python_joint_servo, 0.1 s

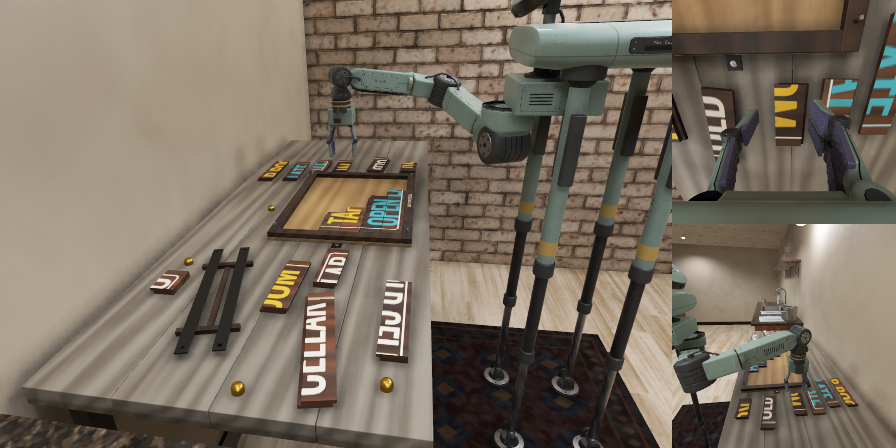R joints 69 105 -80 92 -74 100 -64, 714 -191 74, -1 1 -100, 100 -2 -1, 64. Torso joints 588. Base. Camera 451 1241 479, 19 -89 -42, -98 -19 -4
arm.servo_j([1.208, 1.830, -1.400, 1.599, -1.290, 1.737, -1.119])
arm.gripper.move(0.064)
torso.move(0.588)
base.move(0.000, 0.000, 0.000)

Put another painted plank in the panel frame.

arm.servo_j([1.085, 1.825, -1.447, 1.380, -1.339, 1.736, -1.225])
